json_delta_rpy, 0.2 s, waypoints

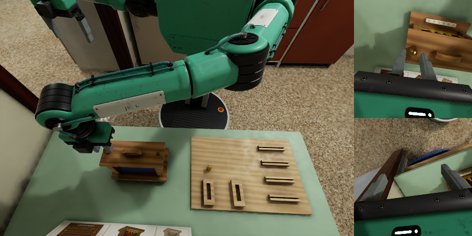R 346 -388 335, 0 0 -100, 0 100 0, 110. L 641 -187 187, 0 0 -100, -21 98 0, 28. Base. Camera 768 82 656, -51 -15 -85, -25 97 -2

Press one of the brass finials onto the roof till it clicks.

{"right": {"position": {"x": -1.1, "y": 0.3, "z": 0.7}, "rotation": {"roll": -0.1, "pitch": -0.1, "yaw": 0.0}}, "left": {"position": {"x": -0.9, "y": 0.7, "z": -19.7}, "rotation": {"roll": 0.0, "pitch": -0.1, "yaw": -0.1}}, "base": {"forward": 0.0, "left": 0.1, "turn_left": 0.0}}
